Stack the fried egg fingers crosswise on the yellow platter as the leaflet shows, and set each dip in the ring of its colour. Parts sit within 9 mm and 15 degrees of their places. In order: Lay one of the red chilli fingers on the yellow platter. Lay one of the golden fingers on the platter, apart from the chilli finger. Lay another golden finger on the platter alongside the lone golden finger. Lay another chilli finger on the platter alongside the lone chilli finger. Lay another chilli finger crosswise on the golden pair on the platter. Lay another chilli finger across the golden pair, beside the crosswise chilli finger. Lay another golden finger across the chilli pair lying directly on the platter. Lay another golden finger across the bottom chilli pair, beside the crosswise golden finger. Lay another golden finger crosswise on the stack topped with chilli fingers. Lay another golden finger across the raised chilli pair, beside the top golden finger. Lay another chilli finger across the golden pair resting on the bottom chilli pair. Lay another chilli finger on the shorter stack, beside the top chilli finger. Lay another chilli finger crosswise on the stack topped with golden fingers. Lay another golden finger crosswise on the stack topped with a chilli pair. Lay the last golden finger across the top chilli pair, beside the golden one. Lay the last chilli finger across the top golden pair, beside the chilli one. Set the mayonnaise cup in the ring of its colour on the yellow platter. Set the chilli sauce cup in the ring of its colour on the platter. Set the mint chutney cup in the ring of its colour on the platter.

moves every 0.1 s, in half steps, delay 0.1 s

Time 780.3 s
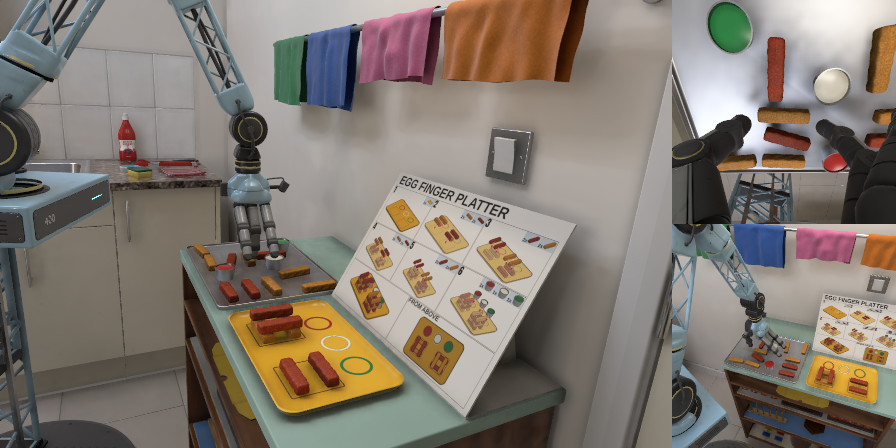C515 R454589520500600499540499408083t500446676i530625657m500552678r470625657e398420504

R499526498t500504500m500495500
R498516501
R500506500t500504500m500495500
R500502500t500505500m500495500
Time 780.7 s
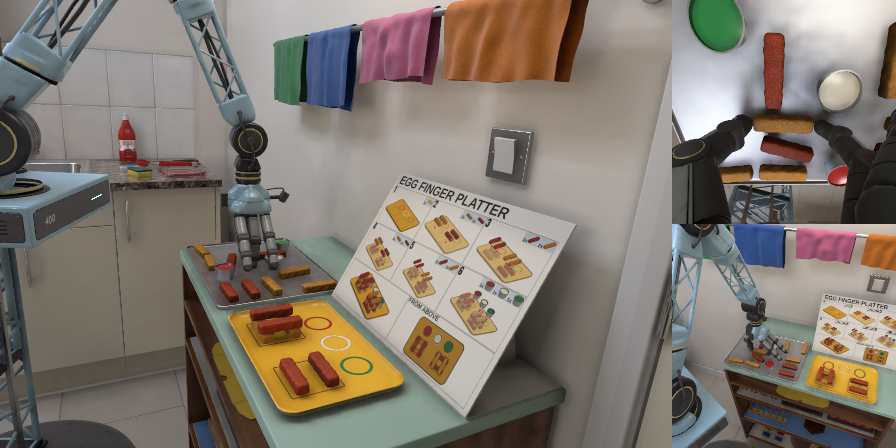C515 R453595520500600499540499408077t500448676i530625657m500549678r470625657e402423506

hold
Rm500495500
Rt500505500m500495500
hold
Rm500495500
R500496500
R500490500
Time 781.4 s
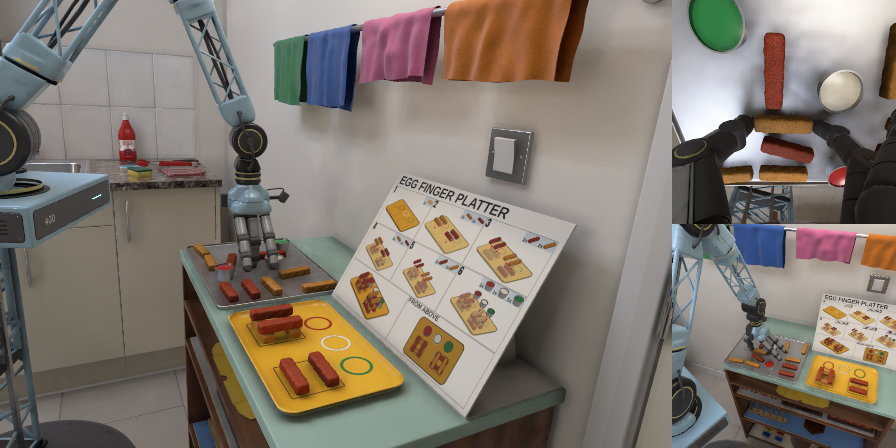C515 R454595520500600499540499408073t500450676i530625657m500546678r470625657e402423505

R500482500t500501499i500499501m500498499r500499500
R499472498i500498502r500498502
R503454490500496500500i500497503r500497502
R507440478500490500500r500497502
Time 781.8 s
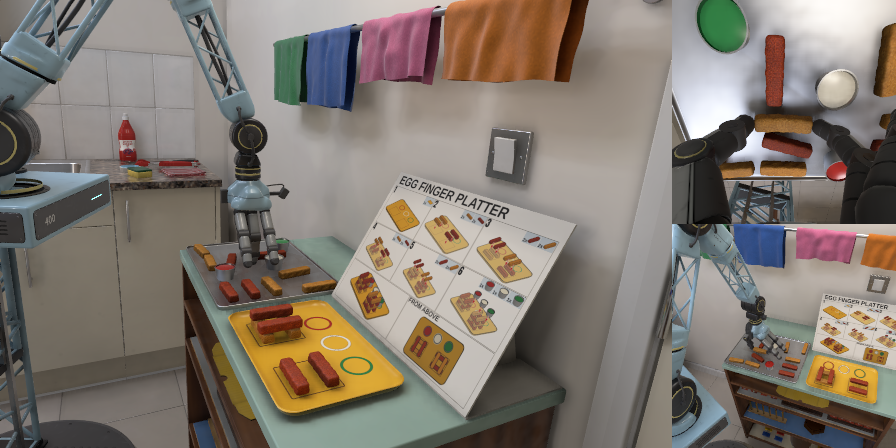C515 R454592520500600499540499408073t500450676i530624657m500546678r470624658e400421505

R518444452500480500500i500499501r500497502
R526462428500472500500
R534482405500464500500
R537494396498458501500
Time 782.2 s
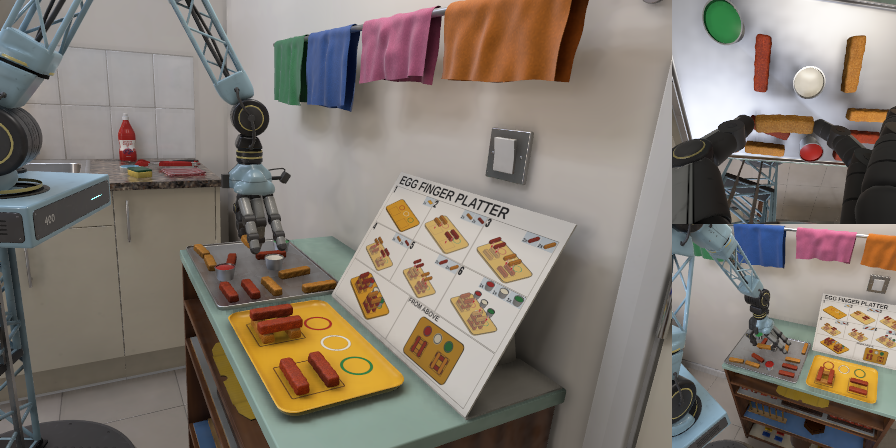C515 R457581512501600499551499414073t500450676i530622659m500546678r470620660e393416496

R537500391498456501500
R539502391500456500500e523508427
R540500388500456500500e522510423
R540500382499454498500
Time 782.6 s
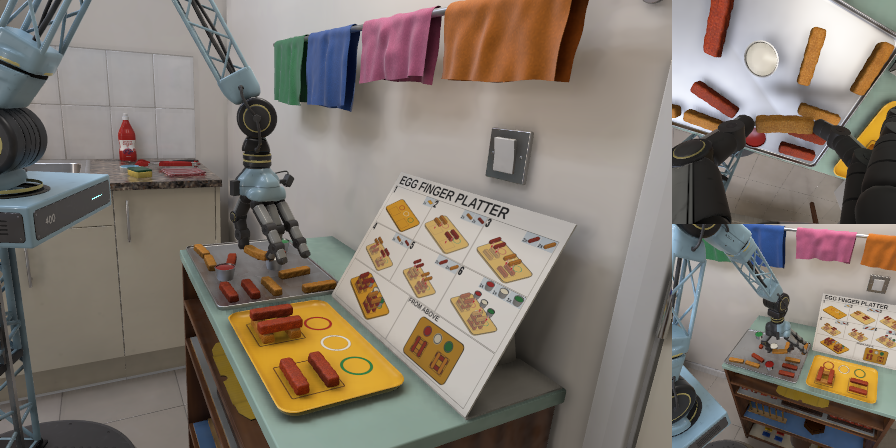C515 R464581491501600499574499433073t500450676i530622659m500546678r470620660e397417483

R542500381497454499500
R540500382498452501500
R542498381500452500500
R542500376500450500500
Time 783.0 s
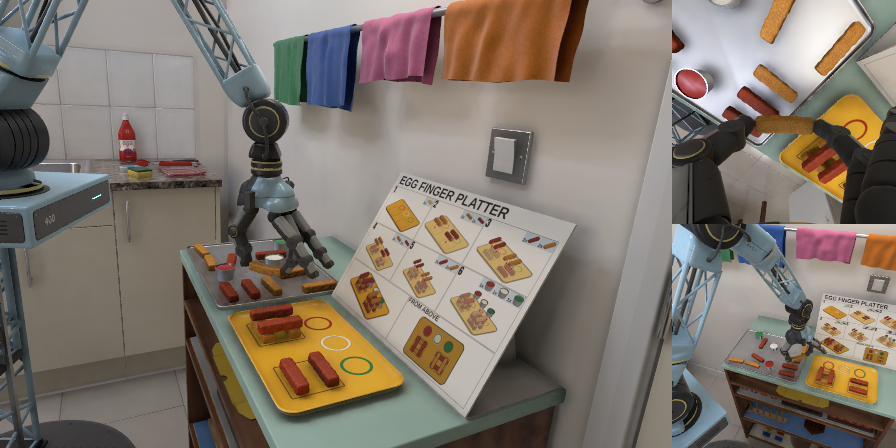C515 R473581467501600499592499461073t500450676i530622659m500546678r470620660e402419468

R544500376499450498500
R546500375497450499500
R545500373499450498500
R543500372500448500500
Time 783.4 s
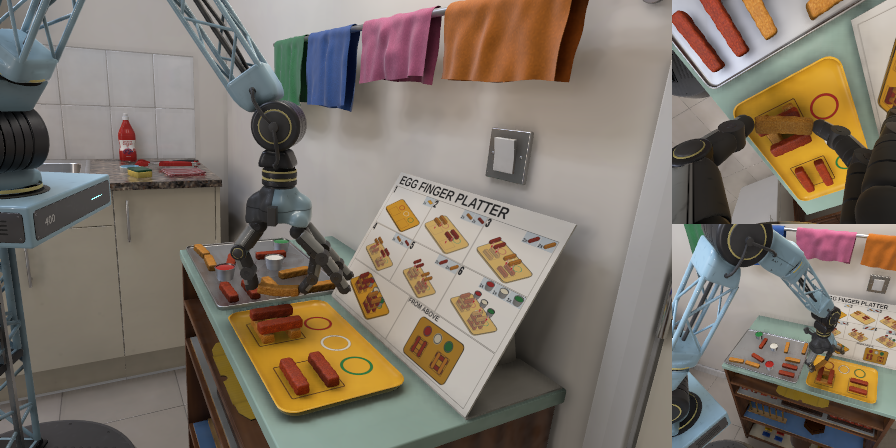C515 R482581442501600500600499496073t500450676i530622659m500546678r470620660e405425451

R542502376500450500500
R540504388497456499500e508542420
R534508405497462499500e507540429
R523512431499472498500e508532450
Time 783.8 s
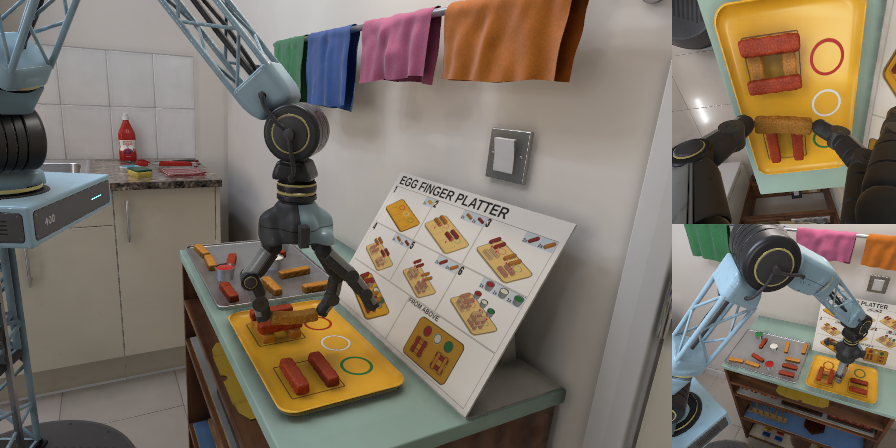C515 R490581420501600501596499527073t500450676i530622659m500546678r470620660e407433434

R516516459499484498500
R506512483499494498500
hold
hold
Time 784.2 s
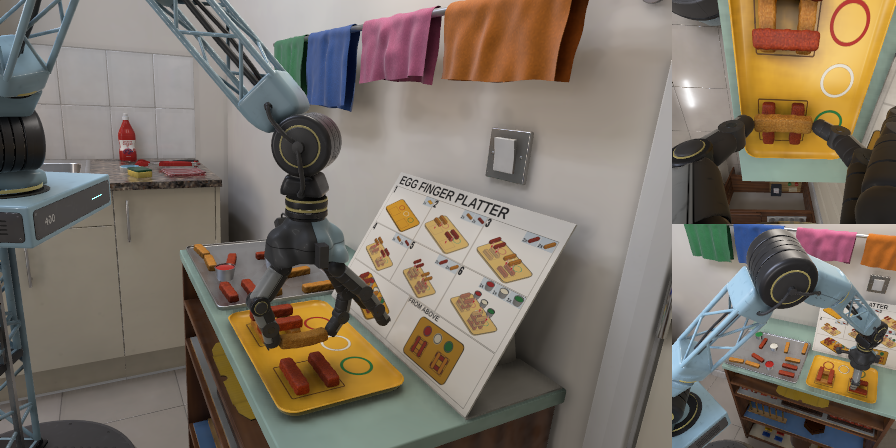C515 R495584407501600501590499544073t500450676i530622659m500546678r470620660e409438426

hold
R501510502498498501500
R501520502500496500500
R501528502
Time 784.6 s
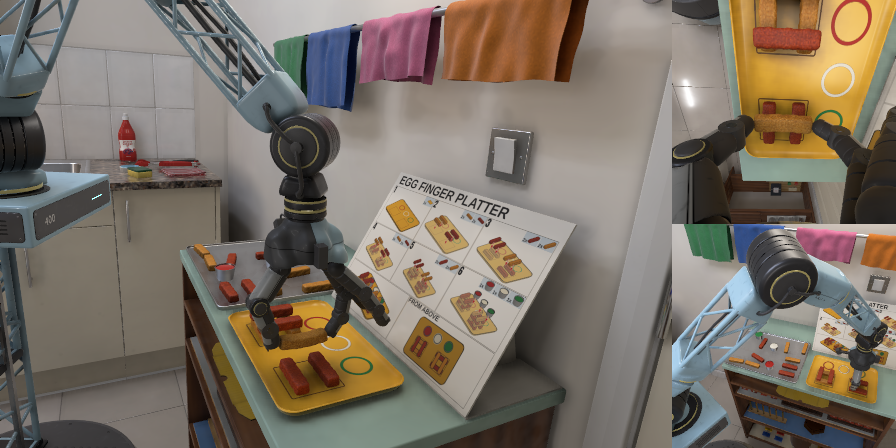C515 R495585407501600500590499544073t500450676i530622659m500546678r470620660e409438426

R500528500
R500520500t500501500m500499500r500501500
Rt500498500i500502498m500503500r500503498
Rt500496500m500505500r500504497
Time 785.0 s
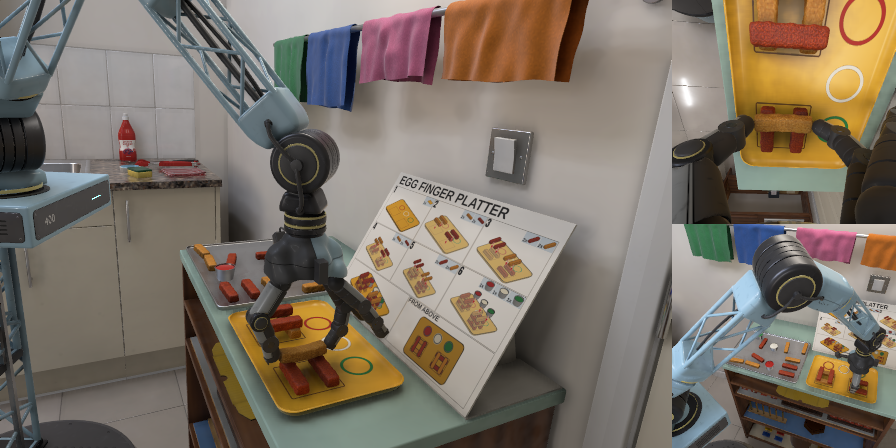C515 R495590407501600501589498545073t500450676i530622659m500546678r470621660e411441425

R500500500t500496500i500502498m500505500
Ri500503497
Ri500504496
R500498500
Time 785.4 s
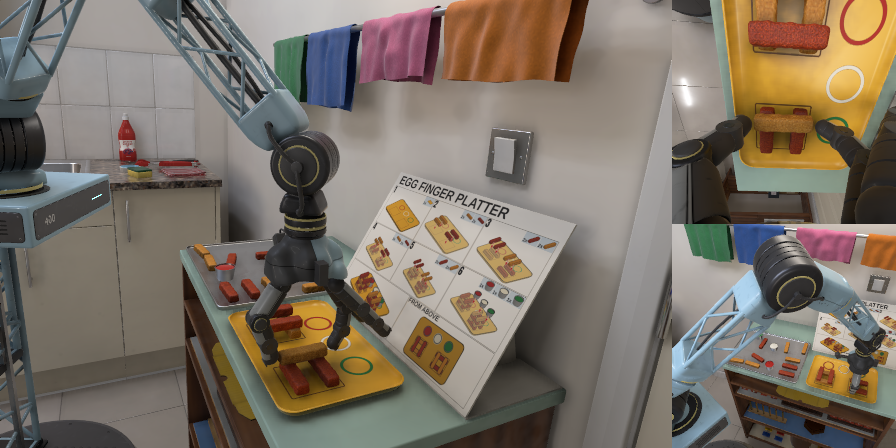C515 R495590407501600501589498545082t500446676i530622660m500552678r470625657e412441425

R500488500
R499476503i500504496
R496462506
R490458513
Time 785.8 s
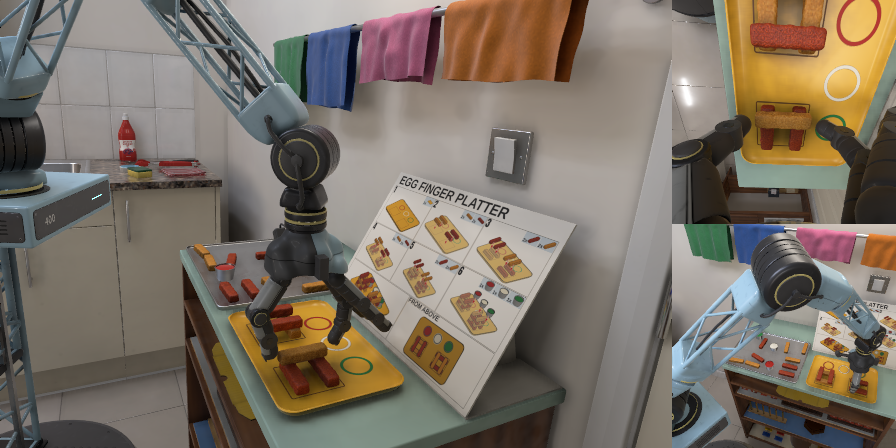C515 R495587407501600501589498545083t500446676i530622660m500552678r470625657e411440425

R477470530500498500500
R463488553
R449498580500496500500
R442500600501494502500
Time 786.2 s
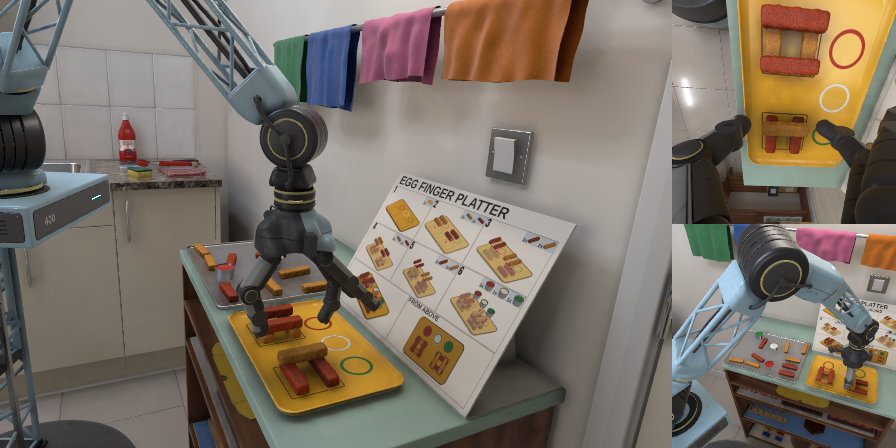C515 R489582415502600501589498546083t500446676i530622660m500552678r470625657e406434430

R443500612501494502500
R449500618501494502500
R460500623500494500500
R467500626500494500500
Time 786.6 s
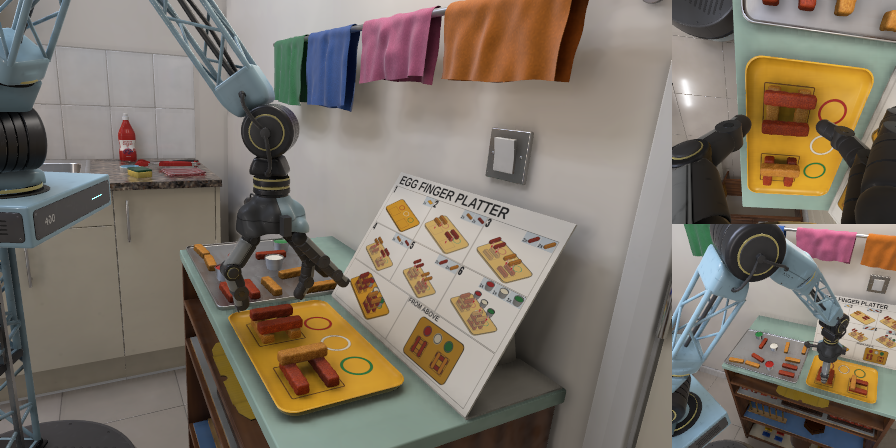C515 R478582437501600500587499550083t500446676i530622660m500552678r470625657e402426441

R481500628501494502500
R491500628501494502500e509492550
R502500628
R511500629502496499500
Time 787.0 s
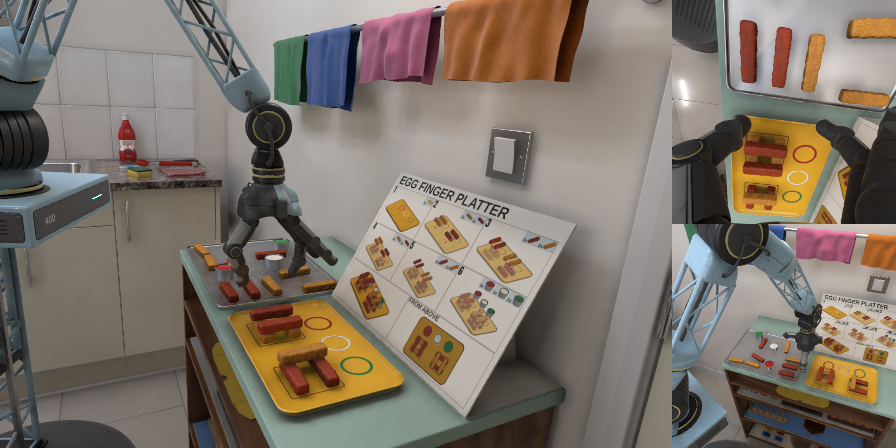C515 R474582460501600500585499553083t500446676i530622660m500552678r470625657e402422453

R523500626502494499500
R531502623501494502500
R534510609501494502500
R536520593
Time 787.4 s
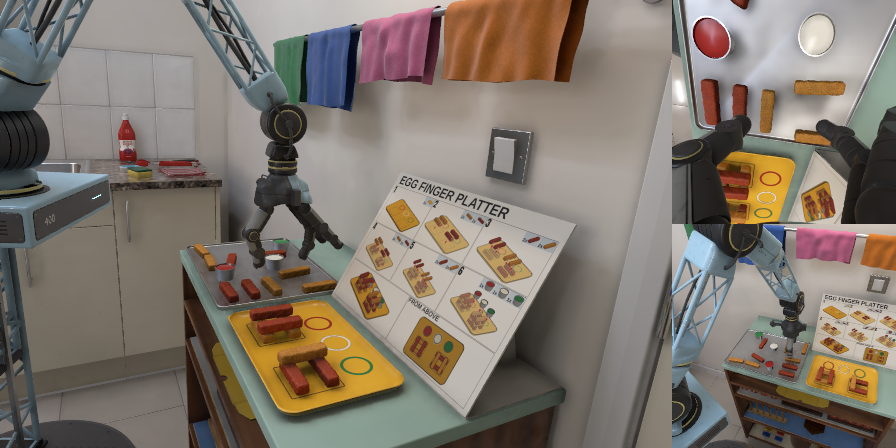C515 R479582489501600500583499556083t500446676i530622660m500552678r470625657e407423465

R529524564502496499500
R518522540
R507512519
hold
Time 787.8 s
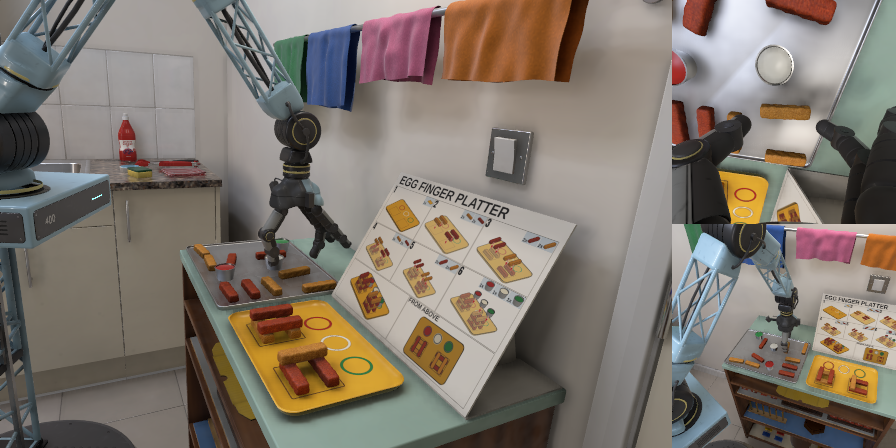C515 R484587501500600500581499558083t500446676i530622660m500552678r470625657e415428472

hold
R500500500
R500502500
R500512500
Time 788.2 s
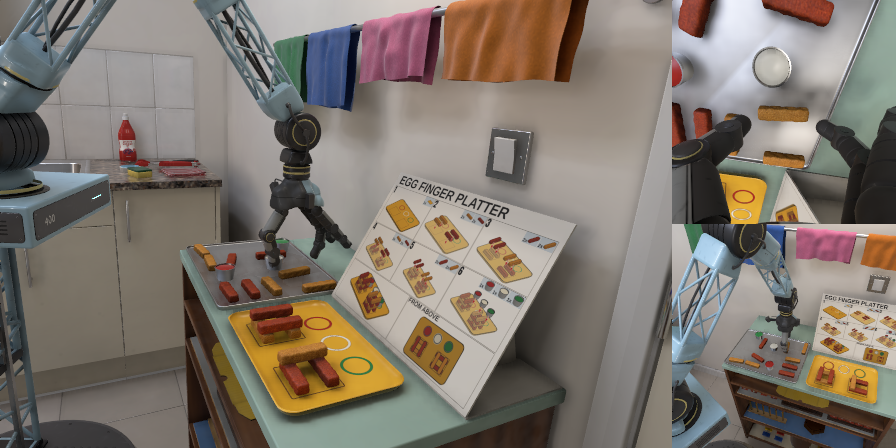C515 R484587501501600501581499558083t500446676i530622660m500552678r470625657e415428472

R499524498
R500534500
R500536500t500502500i500503497m500498500
R500528500t500505500m500495500
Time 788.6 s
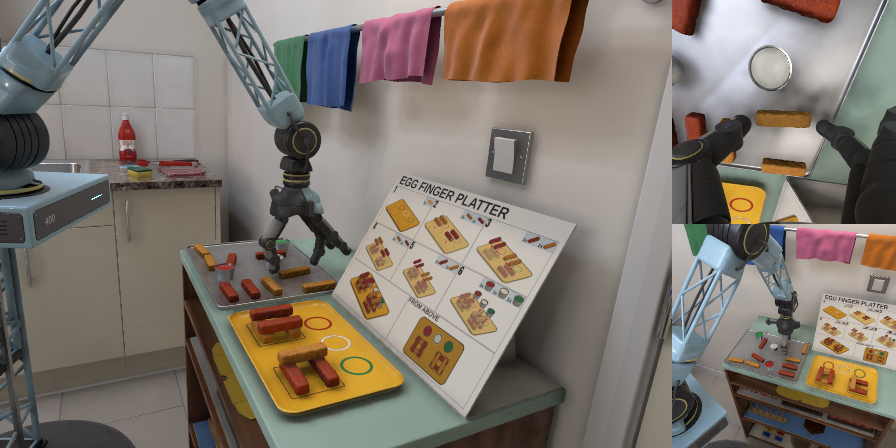C515 R484591501501600501582499558083t500446676i530622660m500552678r470625657e418431472

R499516498
Rt500505500m500495500
R500502500t500505500m500495500
Rt500505500
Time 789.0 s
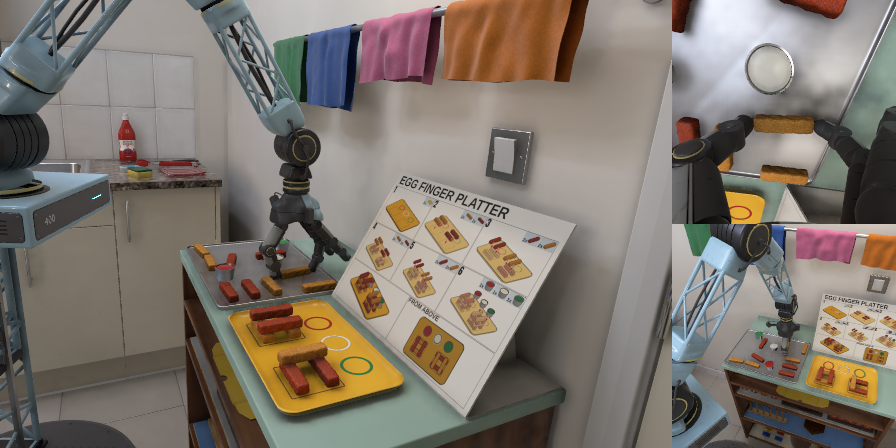C515 R484595501501600501581499558076t500449676i530621660m500548678r470625657e420433473

Rm500495500
Rt500505500m500495500
hold
Rt500505500m500495500
R500496500m500499500
R500490500t500501500
R500482500t500501500i500503497m500498500r500499501
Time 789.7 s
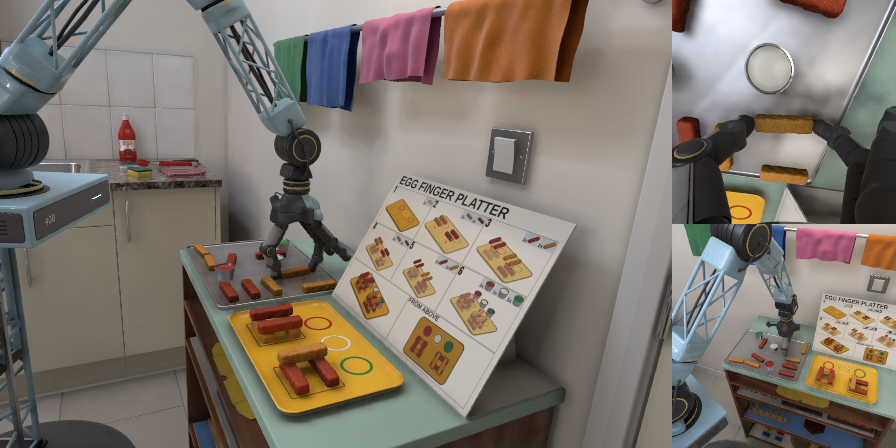C515 R484595501501600500581499558073t500451676i530621660m500547678r470625657e420432473

R499472498i500502498r500498502
R496454491
R491440478i500502498
R483444451500502500500r500499501
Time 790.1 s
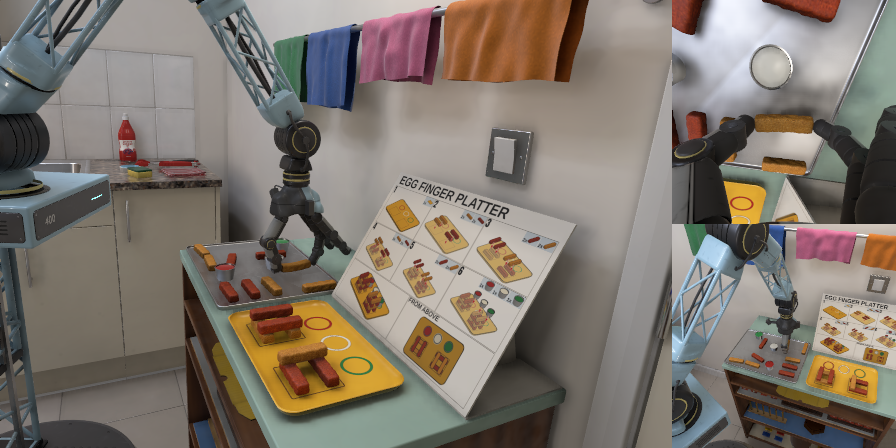C515 R484589501501600501581499558073t500451676i530620662m500548678r470623658e416429472

R474462422500504500500
R471482391500506500500
R472494373500506500500e465486436
R477500363501506502500
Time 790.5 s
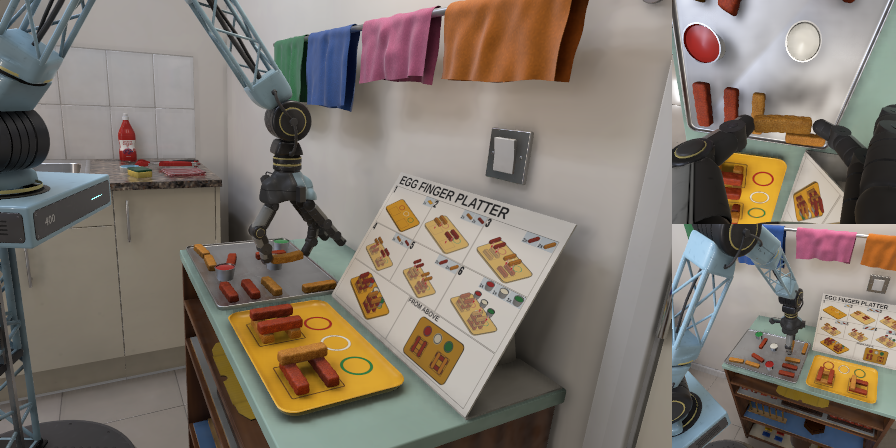C515 R479581486502600501583498556073t500451676i530618663m500548678r470623659e406423465

R485500360501506502500
R495500360498506501500
R506500360498506501500
R517500361498506501500
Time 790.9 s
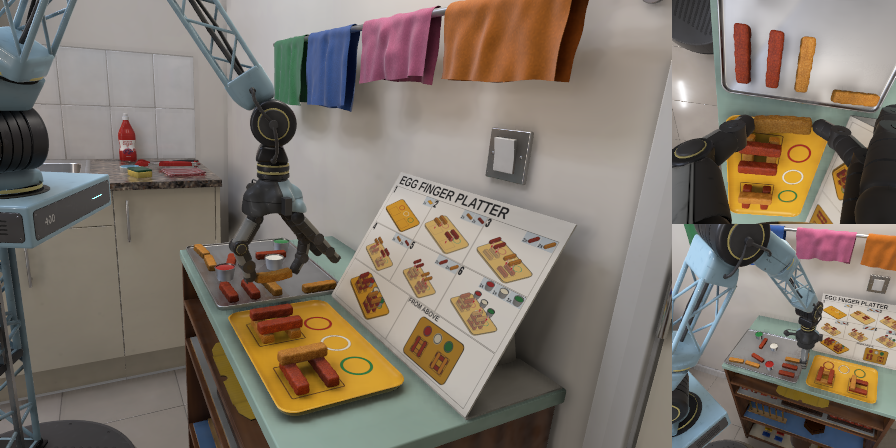C515 R476581458501600501585498553073t500451676i530618663m500548678r470623659e401422451

R526500361500506500500
R535500364500506500500
R545500367498506501500
R555500371498506501500
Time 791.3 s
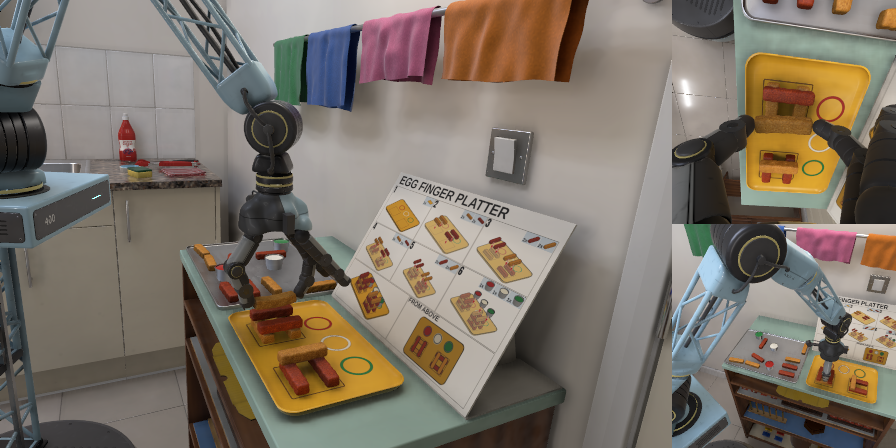C515 R481581430501600501587498549073t500451676i530618663m500548678r470622659e402427438

R561500380497506499500
R561502391499506498500e526550445
R557508409499504498500e528550451
R544514436499504498500e525542465
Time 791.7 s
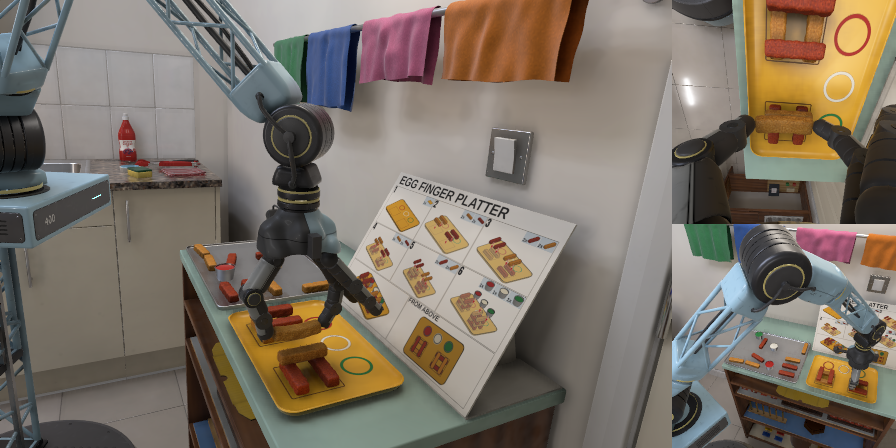C515 R492581408501600501589499546073t500451676i530618663m500548678r470622659e407437426

R531516462e521530481
R513510484e510516494
R504504494497500499500e504504500
hold
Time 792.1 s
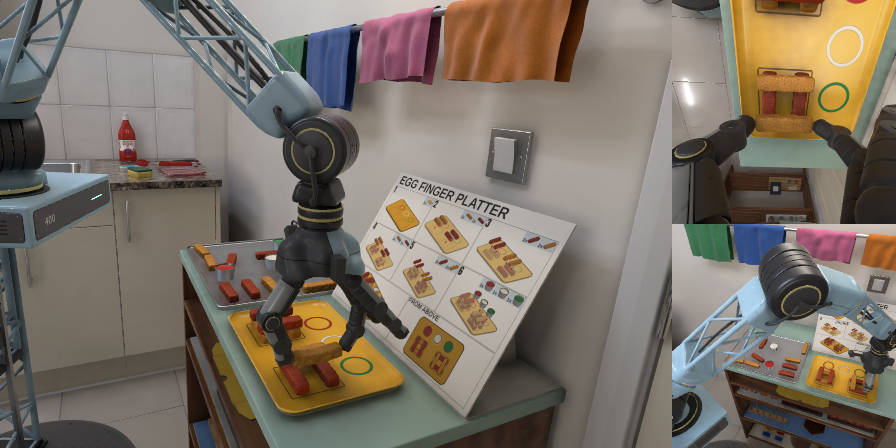C515 R500584396501600501590499544073t500451676i530618663m500548678r470622659e411444421

hold
hold
hold
R500510500
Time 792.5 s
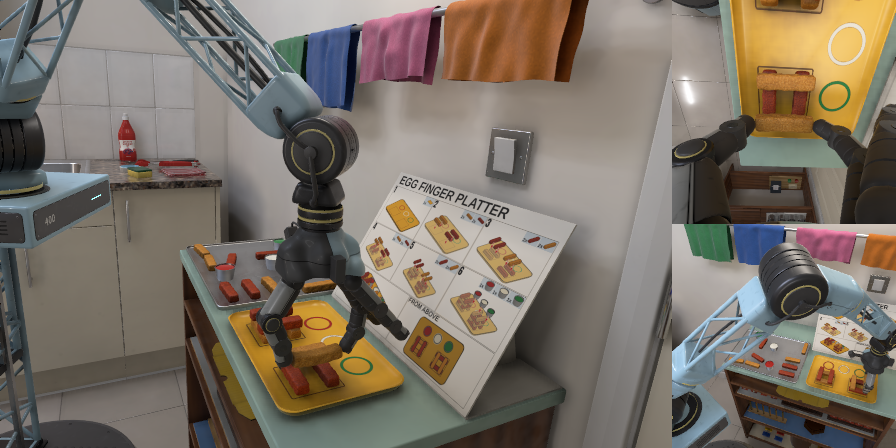C515 R500584396501600501590499544073t500451676i530618663m500548678r470622659e411444421

R500520500
R500528500
R500526500i500505496
R500518500t500499500m500499500
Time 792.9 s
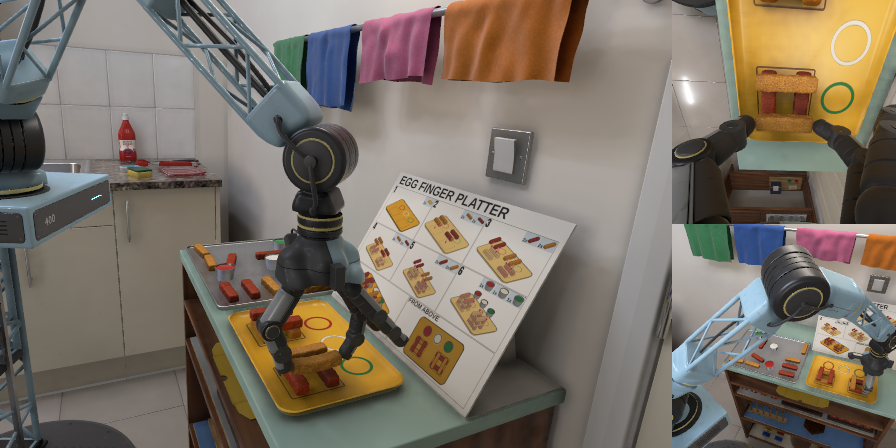C515 R500587395501600500590499544073t500451676i530618663m500548678r470622659e413445420

R500508500t500497500m500502500r500501499
Rt500495500i500504496m500504500r500502498
Rt500495500i500503497m500504500
R500500500i500503497r500503497
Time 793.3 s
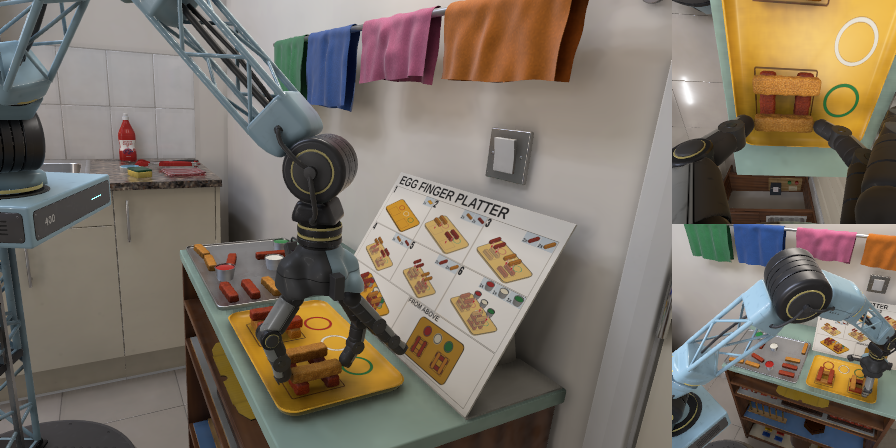C515 R500590395501600500590499544076t500449676i530622660m500549678r470622659e414446420

Rt500498500i500505496
R500498500
R500488500i500503497r500504496
R501476502t500502500m500498500r500503497
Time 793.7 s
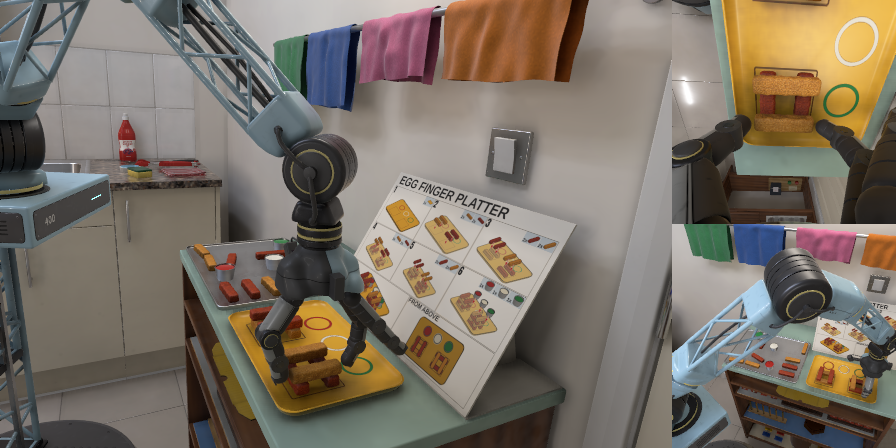C515 R500590395501600500590499544083t500446676i530624658m500552678r470622659e414446420

R496464506t500505500m500495500
R492460514t500508500m500491500
R481470535t500511500m500489500r500503497
R469486559t500512500m500488500
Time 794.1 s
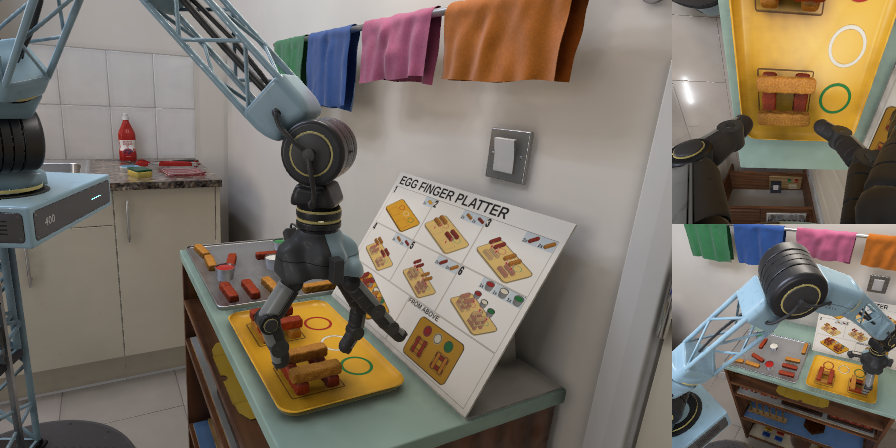C515 R499584397501600500590499544075t500449676i530625657m500548678r470621660e411443422

R454498586500498500500t500512500m500488500
R443498603500496500500t500512500m500488500
R438498612t500512500m500488500
R437500614501496502500t500512500m500494500
